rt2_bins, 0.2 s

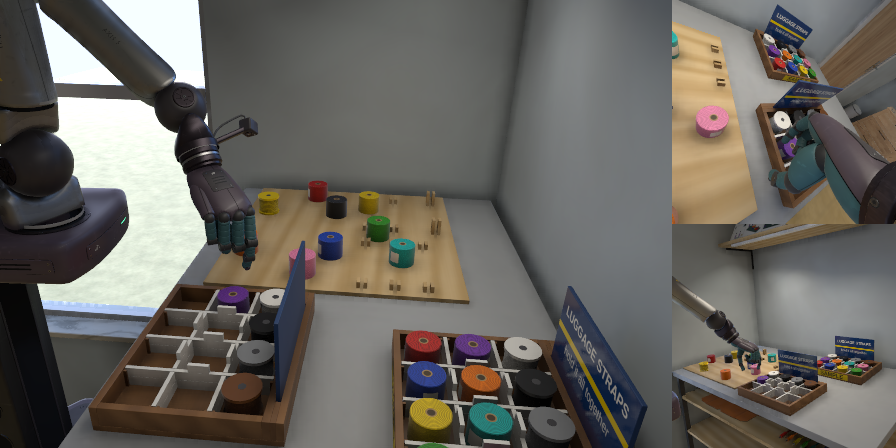R 428 -148 83, 0 0 -100, 65 -76 0, 29, tips 15 16 124, 15 78 126, 7 44 74, -9 40 66, -22 39 59. Base. Camera 576 -857 455, 1 91 -41, 100 0 2

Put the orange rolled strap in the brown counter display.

0 125 162 129 128 128 128 177 128 128 128 128 128 128 128 128 128 128 128 128 128 128 128 128 128 128
